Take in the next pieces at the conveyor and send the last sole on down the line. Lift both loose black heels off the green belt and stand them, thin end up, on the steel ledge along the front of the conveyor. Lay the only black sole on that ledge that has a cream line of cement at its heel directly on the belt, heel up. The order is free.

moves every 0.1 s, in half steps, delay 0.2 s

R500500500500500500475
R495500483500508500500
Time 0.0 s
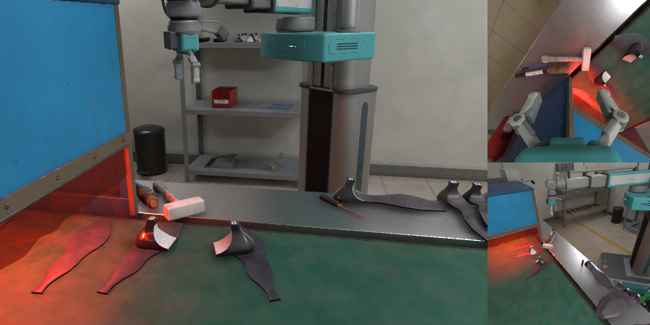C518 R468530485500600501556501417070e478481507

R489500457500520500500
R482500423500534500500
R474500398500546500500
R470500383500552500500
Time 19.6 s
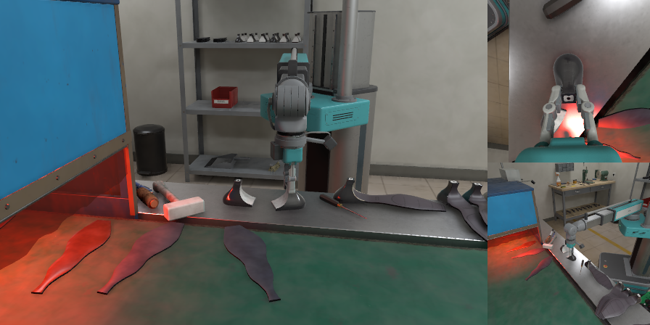C518 R525589476500600501520501402017e527540500

hold
hold
hold
hold
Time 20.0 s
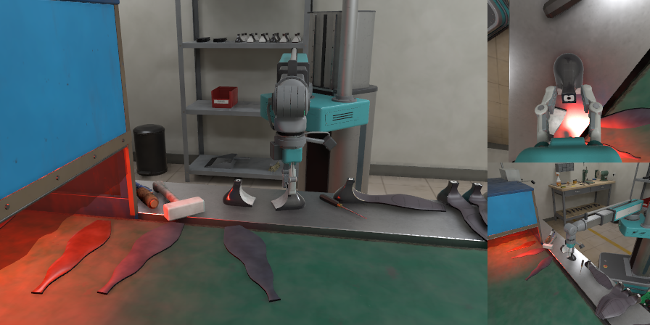C518 R524589476500600501520501402041e527540500

hold
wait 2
R500496500
R500484500e501484502
R501466502e501468502
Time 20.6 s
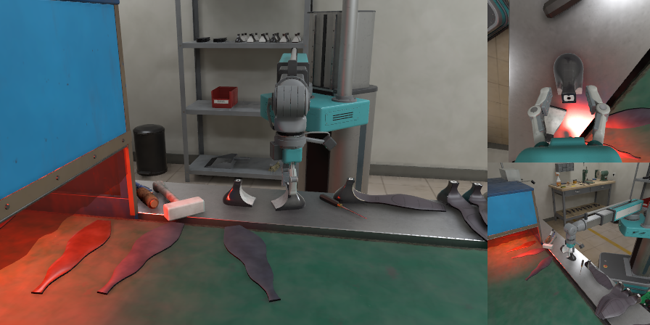C518 R524589476500600501520501402045e527540500

R501454502e501458502
R500456500e501456502
R500468500e500468500
R500486500
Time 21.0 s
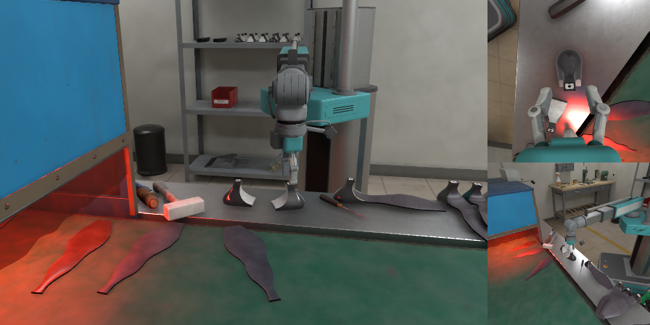C518 R524580476500600501520501402045e527531500

hold
hold
R526500500500506500515
R555498504500514500500
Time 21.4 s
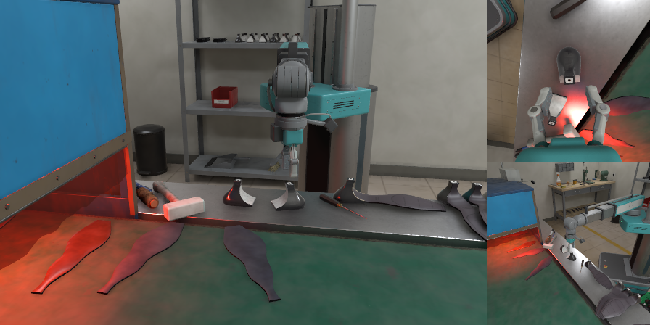C518 R524579476500600501520501402045e527530500

R585498507500522500500
R602500507500528500500
R611500507500530500500
R611500507499532498500
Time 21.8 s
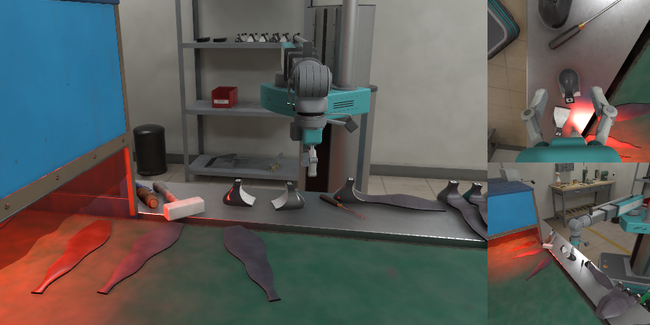C518 R541578477500600501505501400060e542530501

R609500508499532498500
R604500508500530500500
R584500505500522500500
R558498505499516498500
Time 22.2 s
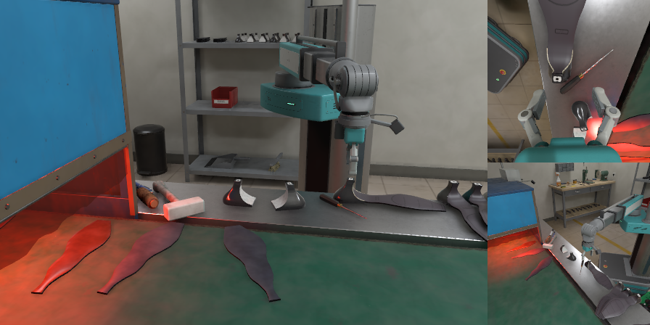C518 R565579479500600500481500402060e562530503

R529500501
hold
hold
hold
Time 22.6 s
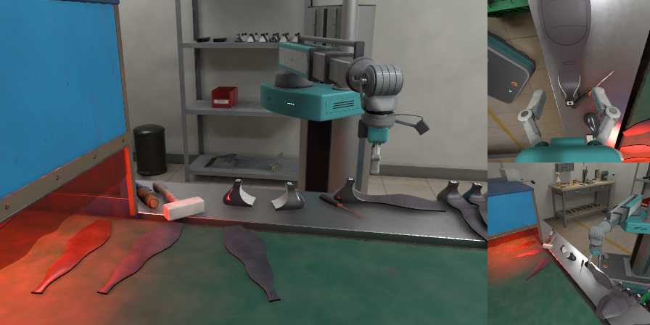C518 R573578479500600500474500403060e569530504

hold
R500510500e499510498
R500526500e499526498
R500542500e500538500
R500552500e500544500
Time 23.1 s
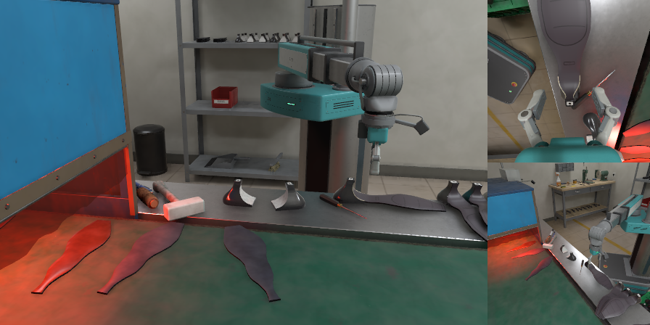C518 R573580479501600500475500403060e569532504

R500558500e499544498
R500556500e499544498
R498556501e499544498
R500546500e499544498
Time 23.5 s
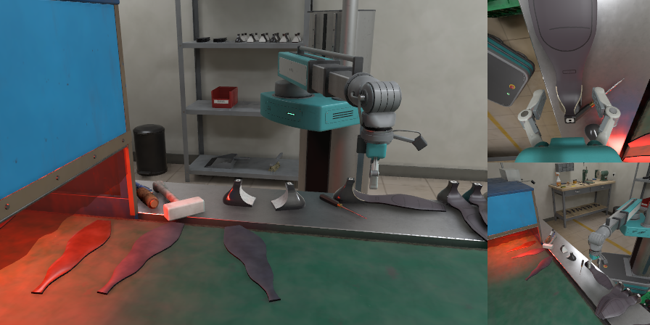C518 R573590479500600500475500403060e569542504

R500530500e499530498
hold
hold
hold
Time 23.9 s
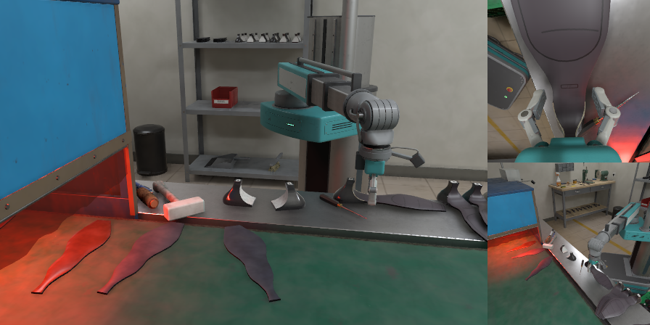C518 R573598479500600500475500403060e569549504

hold
R500500500500500500474
hold
hold
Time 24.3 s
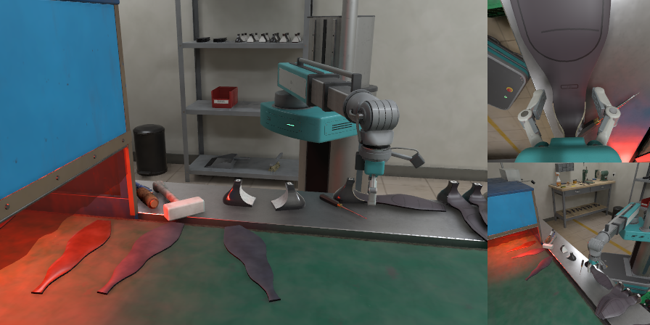C518 R573597479500600500475500403059e569549504

hold
hold
hold
hold
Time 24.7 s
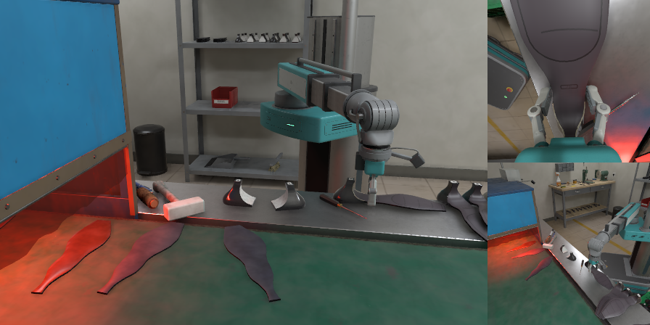C518 R573597479500600500475500403044e569549504

hold
hold
hold
hold
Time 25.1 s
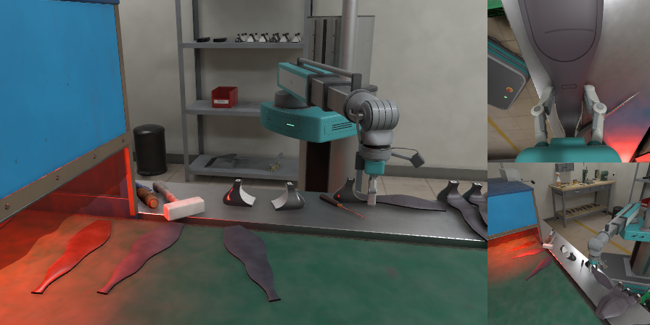C518 R573597479501600500475500403038e569549504

R500496500500500500495
R500482500e500482500
R500464500e499466498
R500452500e499458498
